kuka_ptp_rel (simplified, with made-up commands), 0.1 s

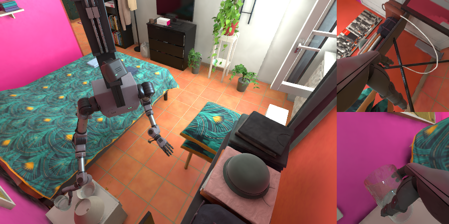R joints -6 26 69 126 66 -11, 343 -625 134, 62 -59 -53, -55 -80 24, 87, tips 14 -4 124, 25 100 126, 5 95 126, -15 92 121, -38 93 108. L joints -39 3 102 -127 -22 115, 332 254 233, 58 39 -71, -78 5 -62, 96, tips 15 12 123, 26 -105 124, 5 -106 125, -16 -106 122, -40 -102 103. Torso joints 308. Base. Camera 1028 -32 1531, -63 27 -73, 41 91 -1

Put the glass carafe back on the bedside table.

R: PTP_REL {A1 2.62, A2 -0.07, A3 -2.94, A4 0.97, A5 -1.30, A6 1.28}
R: GRIP(71.6)
R: SET_thumb({thumb_x 1.8, thumb_y 0.1, thumb_z 0.0})
R: SET_ring({ring_x -0.9, ring_y 2.3, ring_z -0.1})
L: PTP_REL {A1 0.05, A2 -0.05, A3 -0.01, A4 -0.02, A5 0.03, A6 -0.02}
